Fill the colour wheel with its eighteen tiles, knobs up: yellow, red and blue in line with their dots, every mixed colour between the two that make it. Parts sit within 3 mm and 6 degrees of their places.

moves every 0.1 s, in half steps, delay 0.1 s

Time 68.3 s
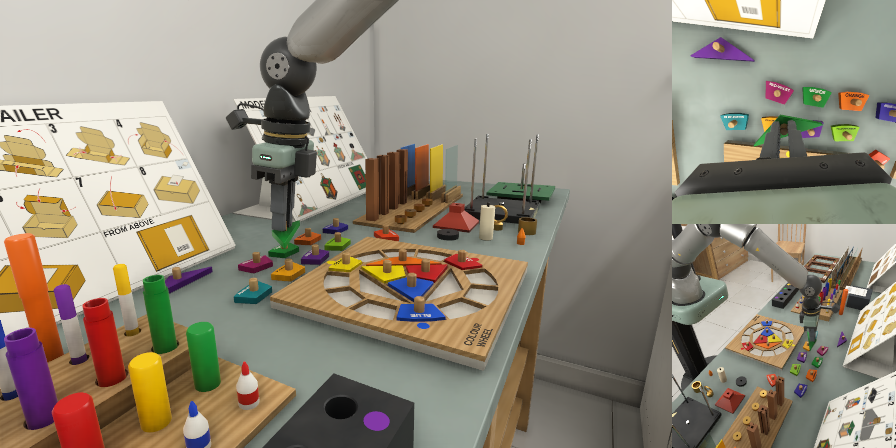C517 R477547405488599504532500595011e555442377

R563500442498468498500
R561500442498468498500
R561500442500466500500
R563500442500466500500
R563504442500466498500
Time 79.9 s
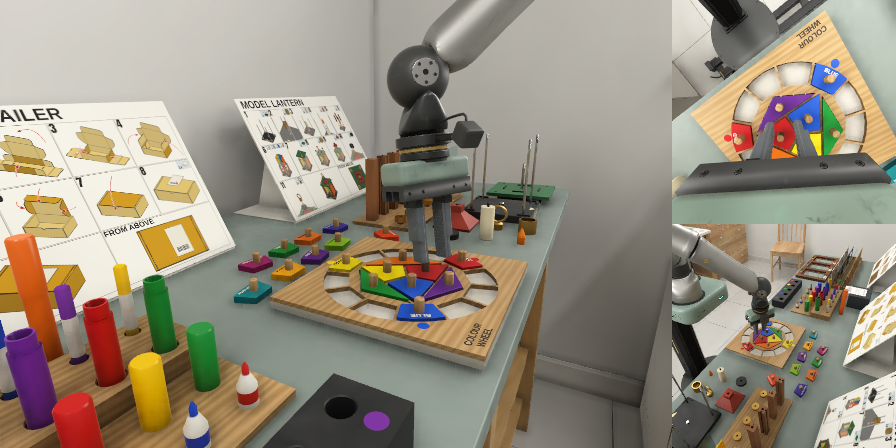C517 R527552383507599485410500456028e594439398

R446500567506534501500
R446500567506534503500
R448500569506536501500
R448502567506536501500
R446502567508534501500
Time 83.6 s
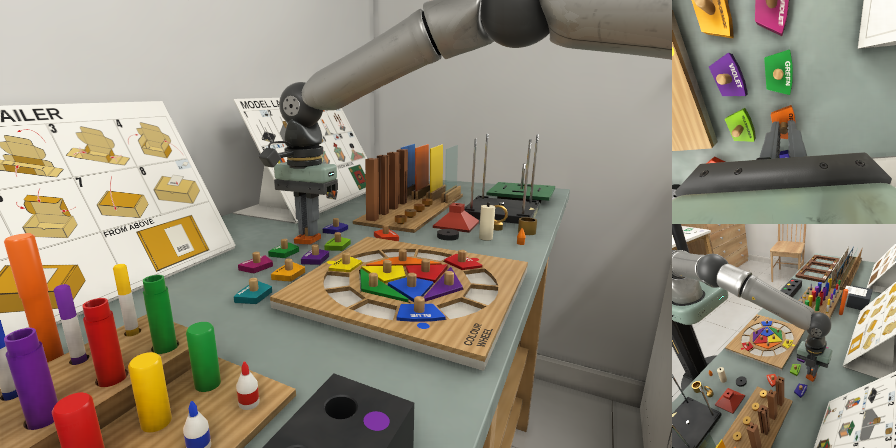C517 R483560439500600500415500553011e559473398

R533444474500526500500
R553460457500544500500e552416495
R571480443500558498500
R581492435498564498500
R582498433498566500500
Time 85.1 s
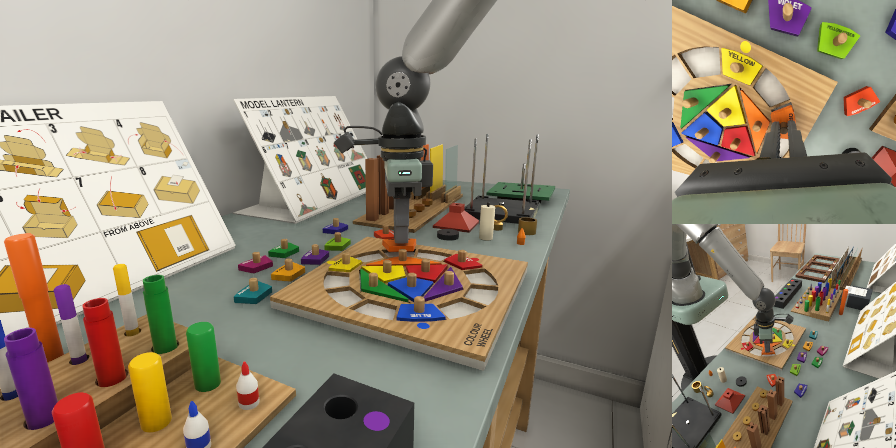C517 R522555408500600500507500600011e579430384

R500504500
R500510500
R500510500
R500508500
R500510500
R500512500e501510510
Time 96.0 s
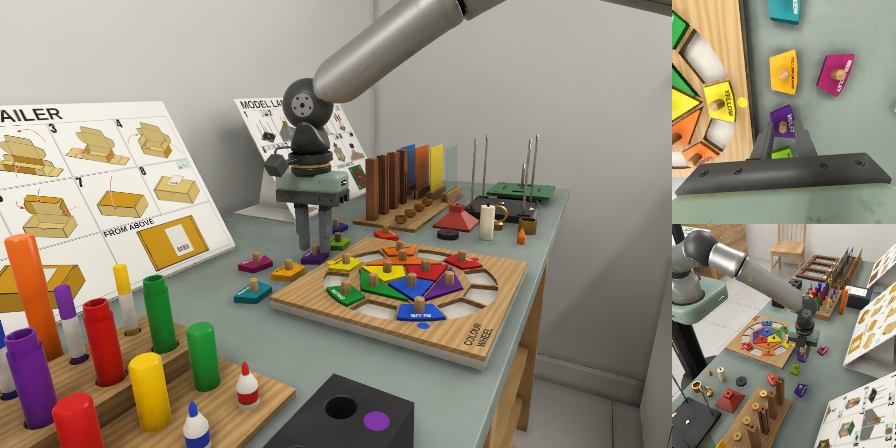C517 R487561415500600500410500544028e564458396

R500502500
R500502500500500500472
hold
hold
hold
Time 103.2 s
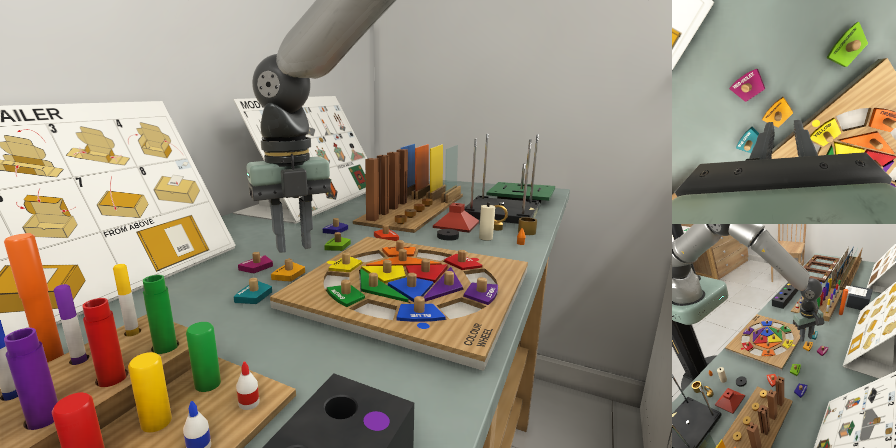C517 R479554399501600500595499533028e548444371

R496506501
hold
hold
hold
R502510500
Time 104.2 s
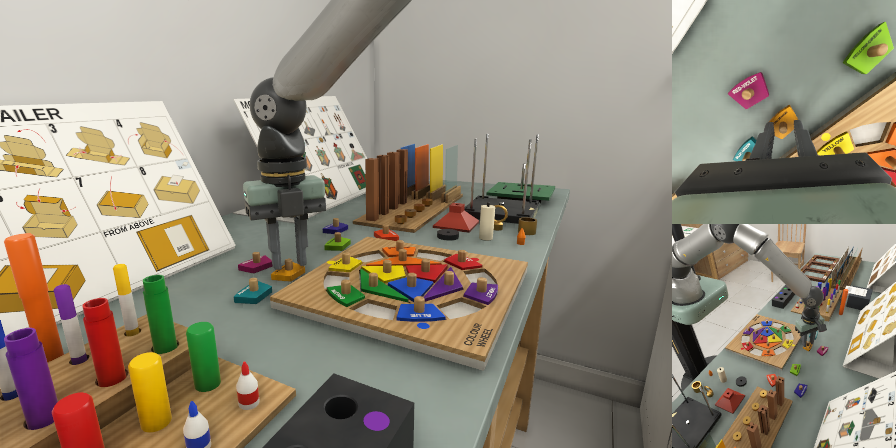C517 R478561400500600500594500535028e546449372

hold
R500500500500500500472
hold
hold
hold
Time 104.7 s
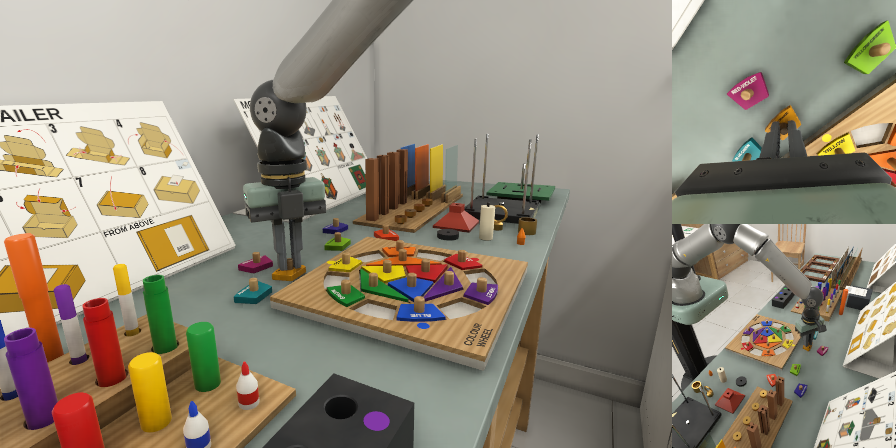C517 R478561400500600500594500535011e546449372

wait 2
R500484500
R502464502500502500500
R514448502500508500500e524466497
R529444504500514500500
R545458508500522500500
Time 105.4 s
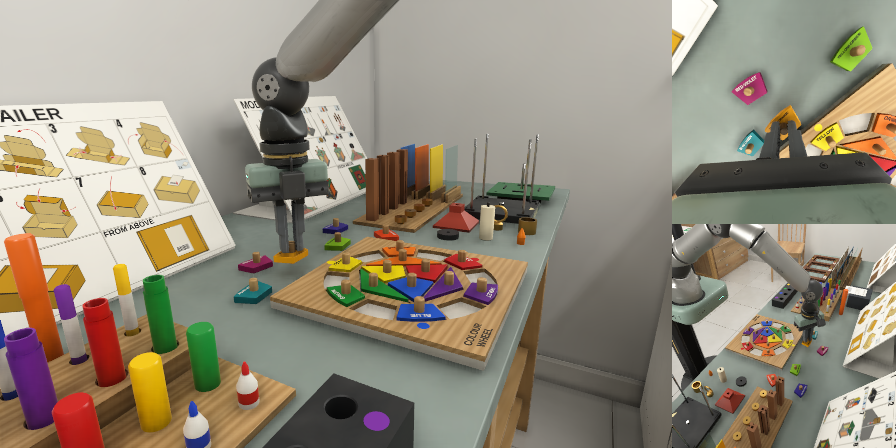C517 R480553400500600500595500531011e548445371

R556476509500528498500
R560490511500532498500
R562496512500532500500
R562502510500532500500
R560506511500532500500
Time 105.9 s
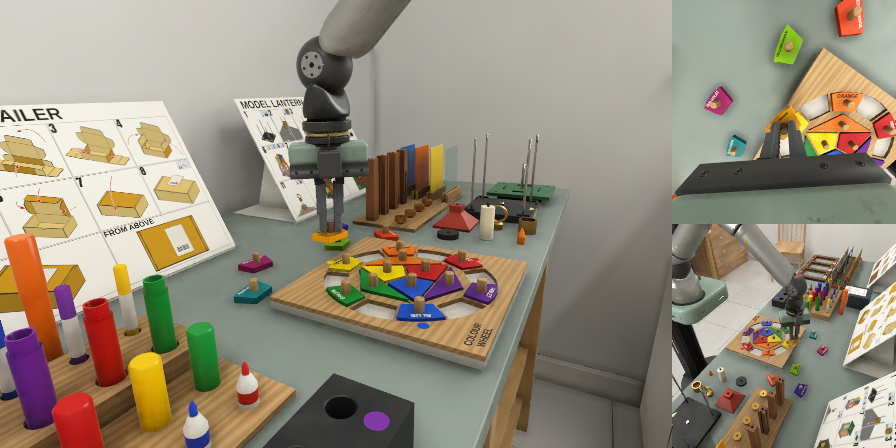C517 R496548403500600500600500503011e557433369

R556514509500530500500
R552522510500526498500
R533526506500516498500
R514526502500506500500
R504518499500502500500
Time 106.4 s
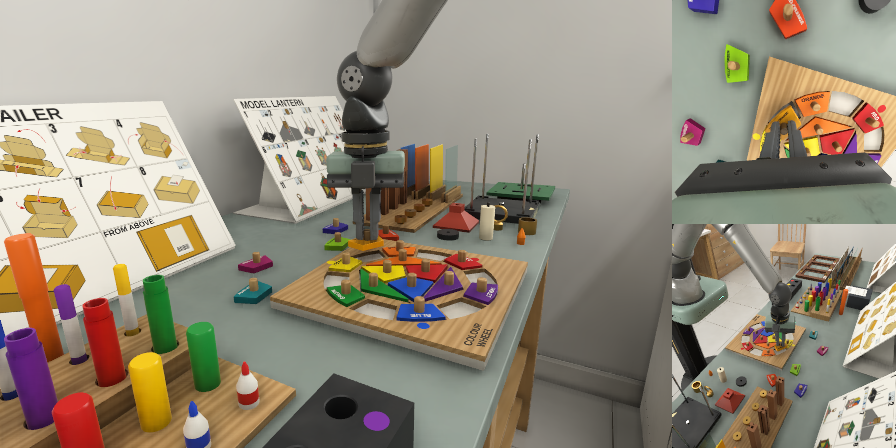C517 R509553405500600500598500481011e561430369

hold
R500502500
hold
R500500500
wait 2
R500504500
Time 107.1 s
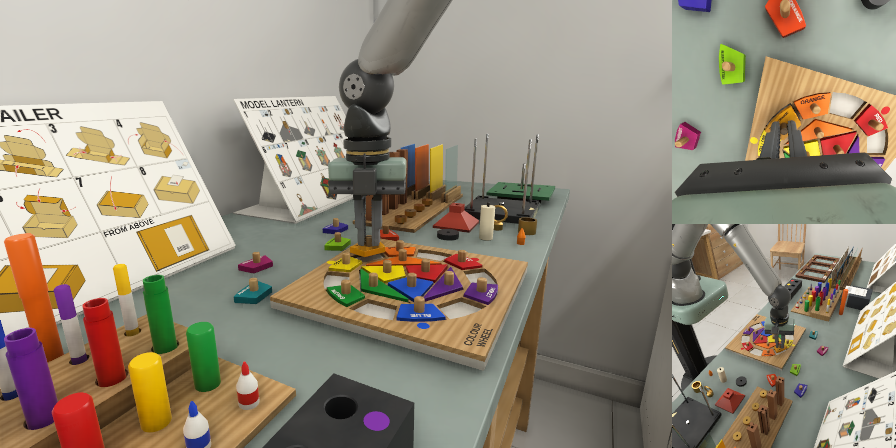C517 R509555405500600500598500480011e561431370

R500508500
R500508500
R500508498
R500510498
R500512500
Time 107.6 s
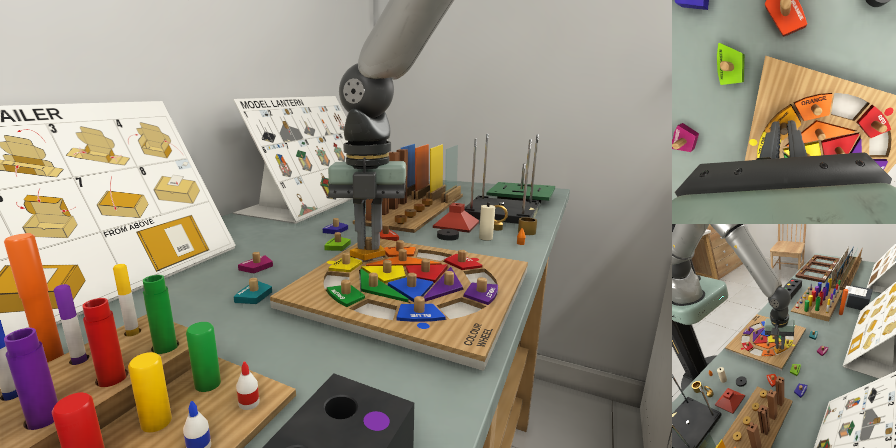C517 R509557405500600500598500480011e560432370

R500508500
hold
hold
R500500500500500500517
hold
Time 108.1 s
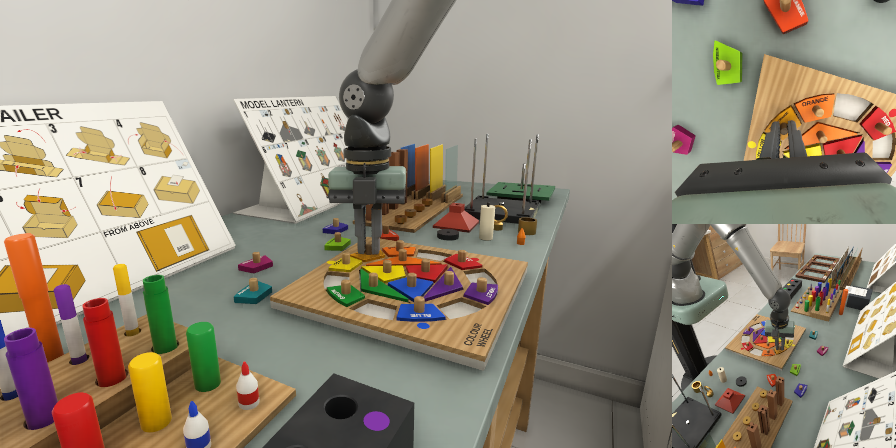C517 R509558405500600500598500480011e559433371

hold
hold
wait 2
R499484504
R495470511
R486472532
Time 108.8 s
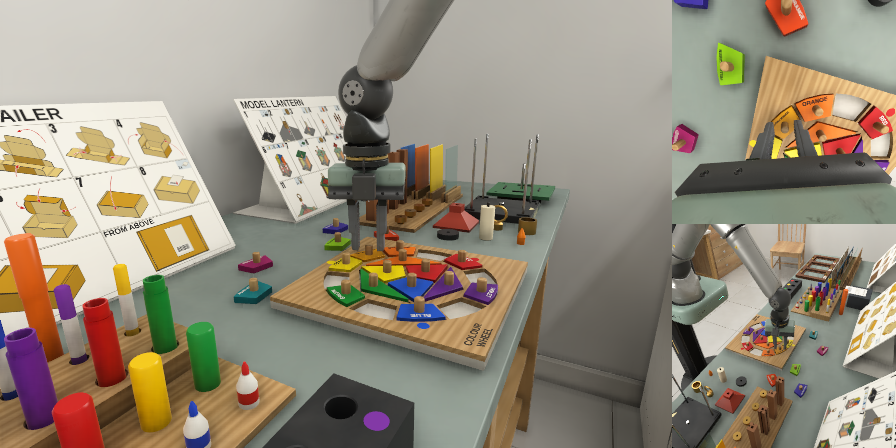C517 R509556406500600500598500480028e560432370

R473480556500502500500
R467490571
R465498577500502500500e489546542
R467506571
R473508560500502502500
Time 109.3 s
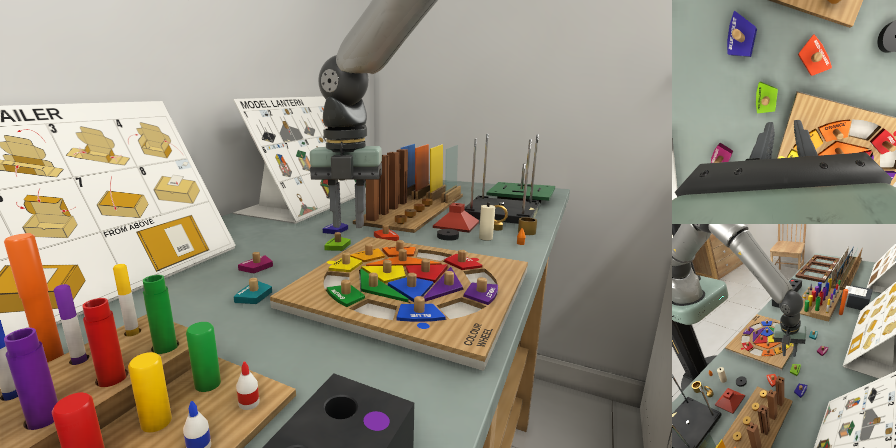C517 R500553424501600500598499479028e558442379

R481512539
R491516521
R495512511
R499506504
hold
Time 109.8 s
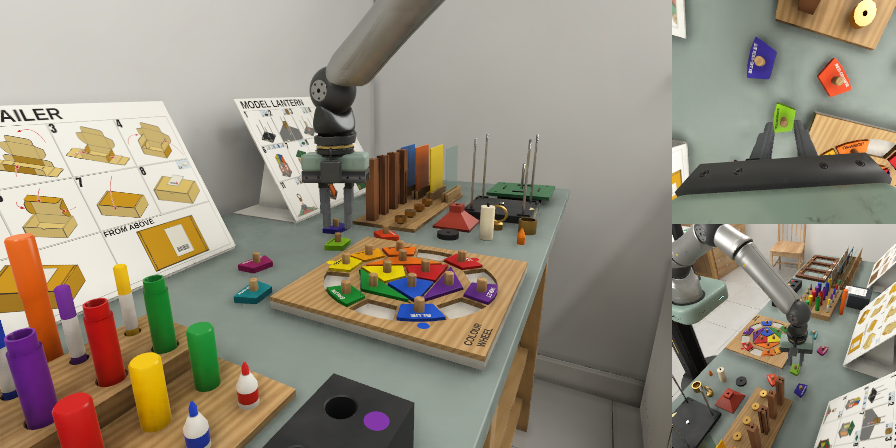C517 R497556430500600500598500478028e556448382

hold
R500510498
R499520496
R500524498
R502522500
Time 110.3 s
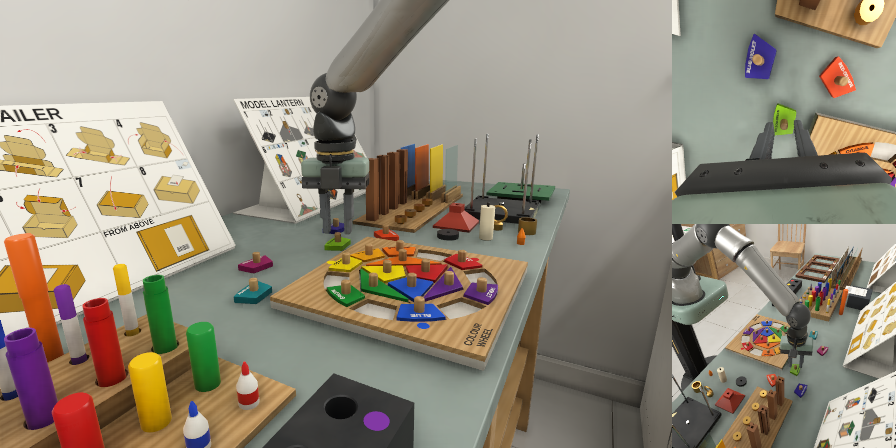C517 R497559430500600500598500478028e555449383

R500516500
R500508500
hold
hold
R500500500500500500472
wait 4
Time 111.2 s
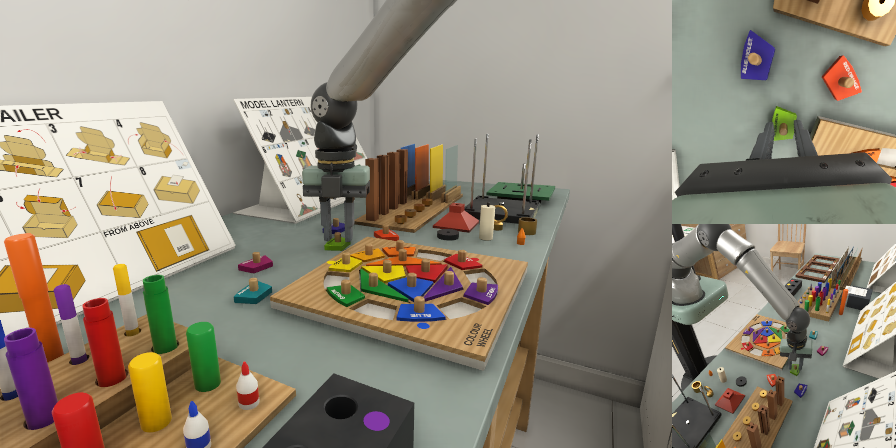C517 R497561430500600500598500478028e554451383

hold
hold
hold
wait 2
R500482500
R499462496
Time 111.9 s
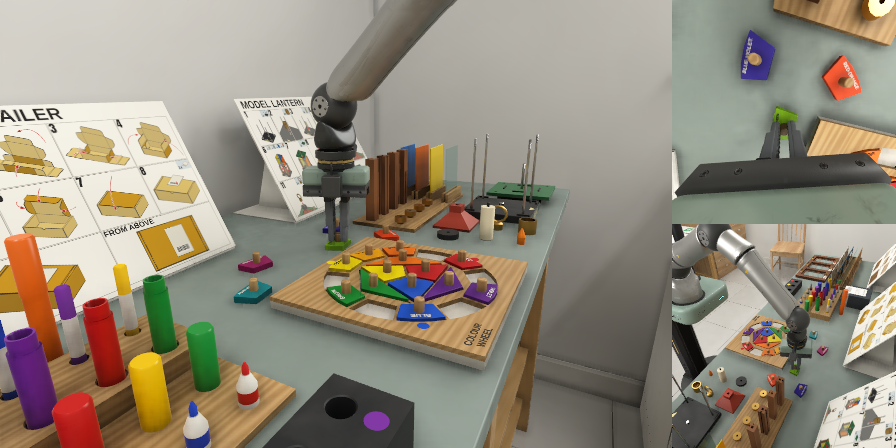C517 R497561430500600500598500478011e554451383

R499446480500496500500
R499442460500490500500
R498458436500484500500
R497480416500478498500
R498492405500476498500
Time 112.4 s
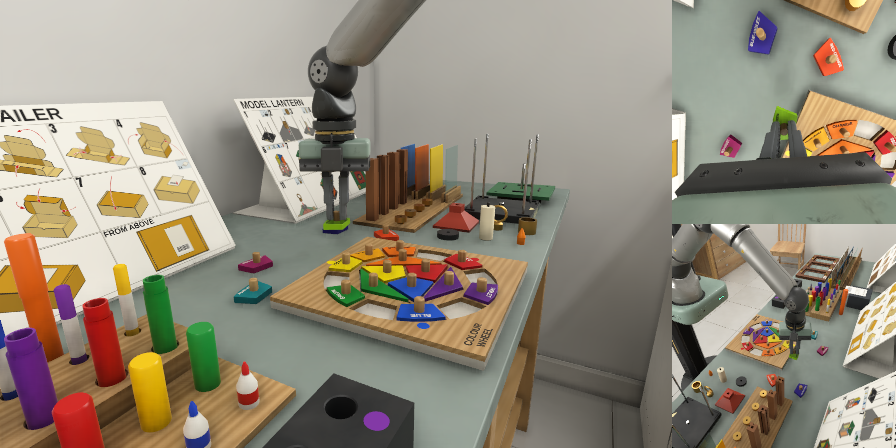C517 R497549419500600500599500488011e557440377

R498496402500476500500
R496500404498474500500e506472467
R496504406498476498500e502478471
R497514416500480500500
R497522432500482500500
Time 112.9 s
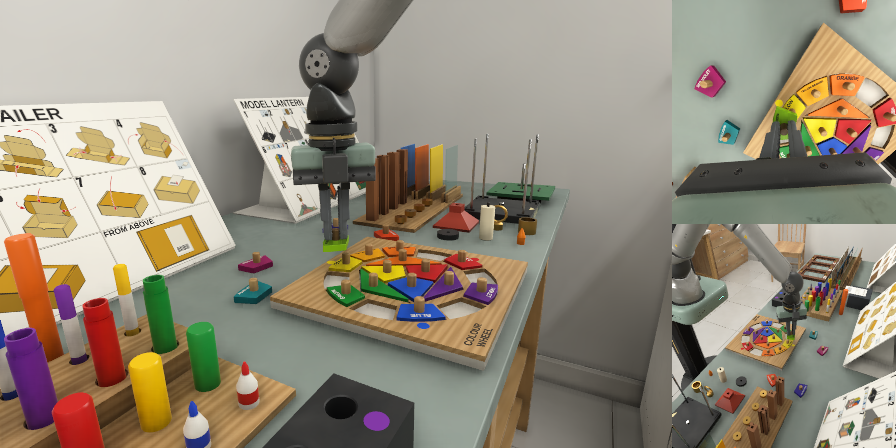C517 R496549392500600500599500511011e558430366

R499528458
R500528484500496500500
R501520496
hold
hold
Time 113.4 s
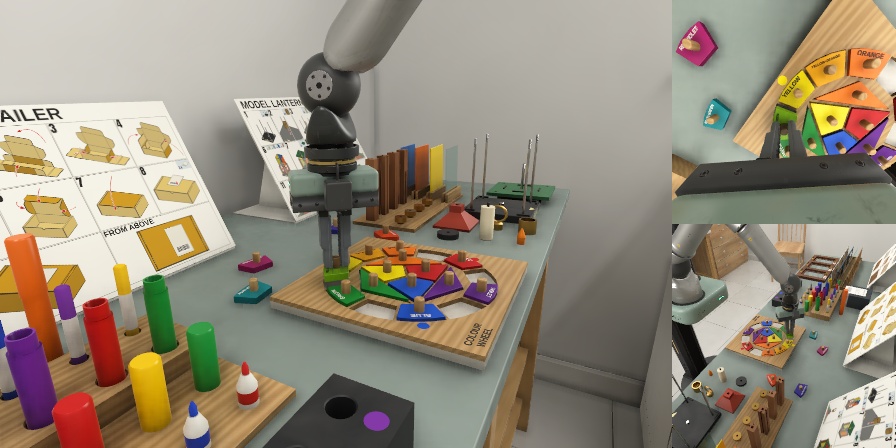C517 R496555384500600500598500518011e555431363

hold
R500504500
R500510500
R500512500
R500510500
R500510500
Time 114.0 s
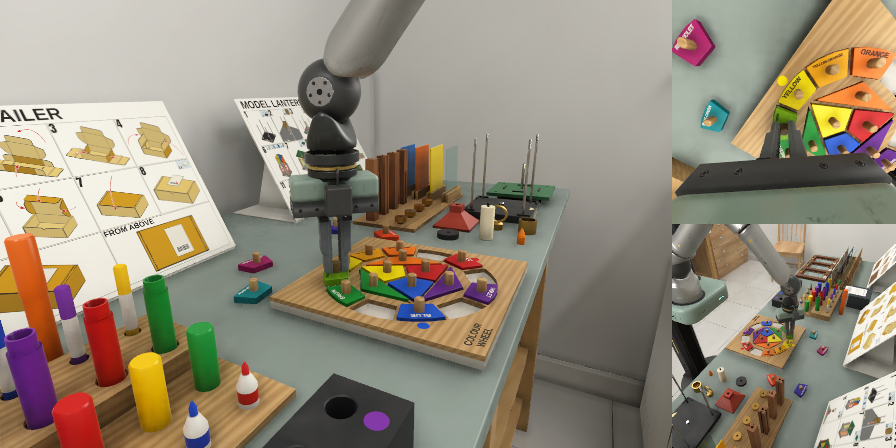C517 R496557384500600500598500518011e555432363

R500510500
R500506500
hold
hold
R500500500500500500517
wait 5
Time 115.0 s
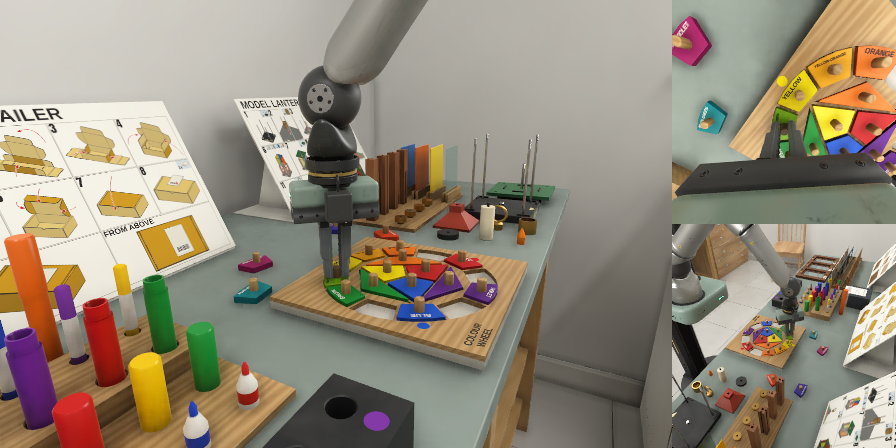C517 R496558384500600500598500518021e554433364

hold
hold
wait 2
R503482506
R508466517500502500500
R520470546500506500500
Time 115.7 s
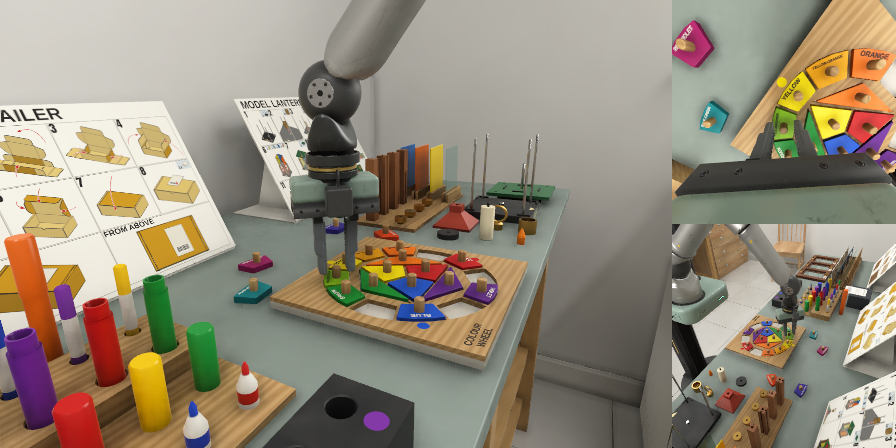C517 R496556385500600500598500518028e554432364

R532482575500508500500
R540492590500508500500
R542498595500510500500
R541500598500510500500
R543500597500510500500e528518549
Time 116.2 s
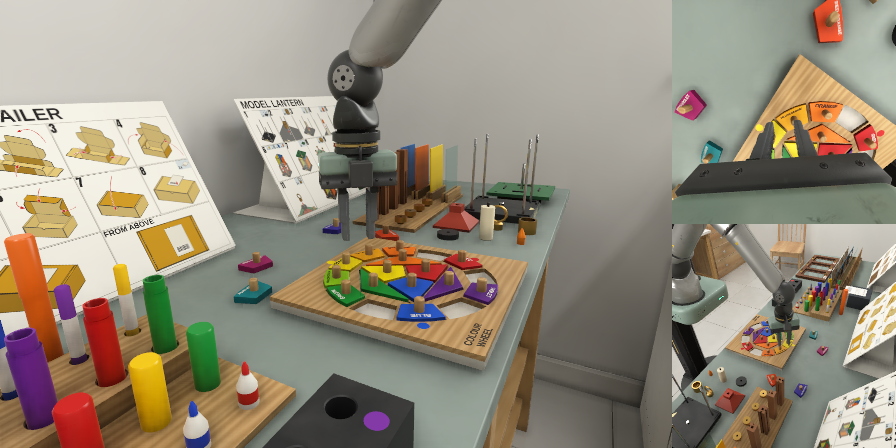C517 R506552408500600500600500509028e562431371

R542500595500510500500
R540502596500510500500
R537504588500510500500
R534508578500510500500
R525514555
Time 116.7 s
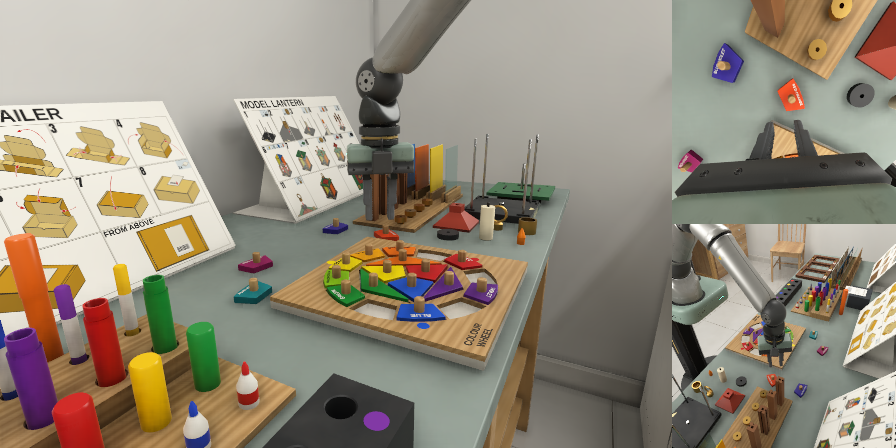C517 R517553434500600500600500500028e568437384

R514516530500502500500
R506512513
R501506504
hold
hold
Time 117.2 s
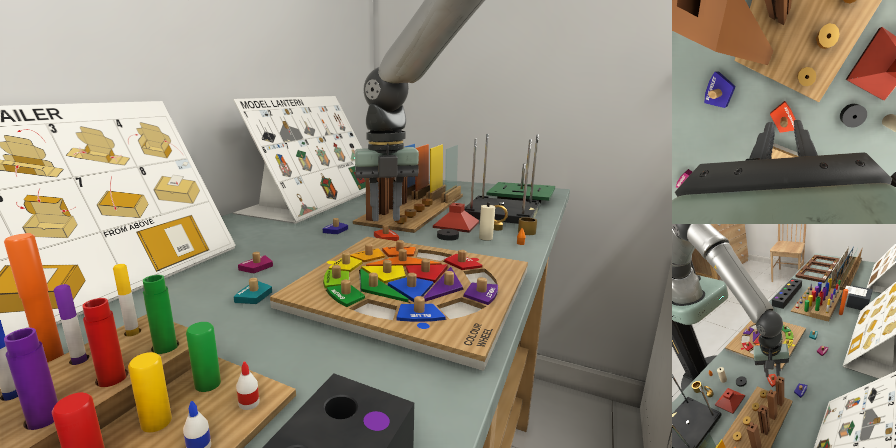C517 R520556440500600500600500498028e569442388

hold
R502510498
R502522498
R502526500
R500522500
R500512500
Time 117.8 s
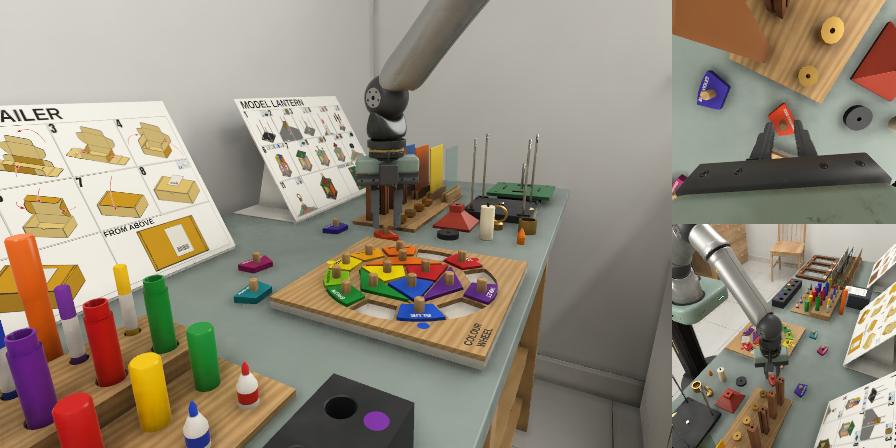C517 R520560440500600500600500498028e569443389

R500506500
hold
R500502500500502500472
R500500500
hold
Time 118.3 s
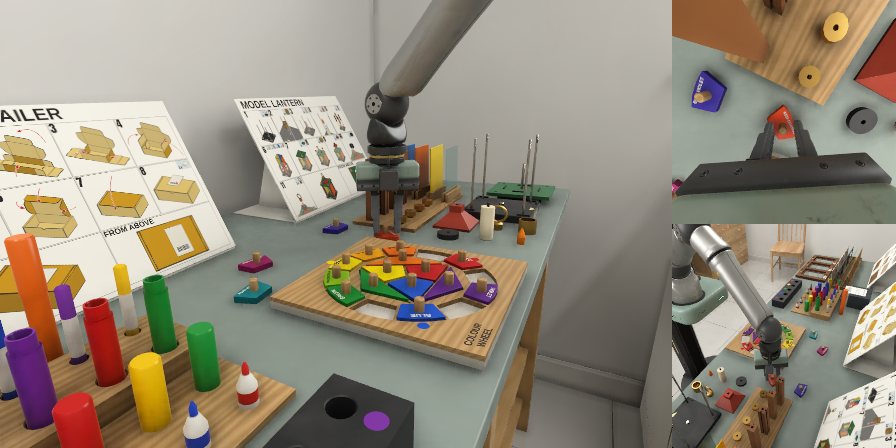C517 R520562440500600500600500497024e568444390

hold
hold
hold
R500478500
R501458496500498500500
R507446479500488500500
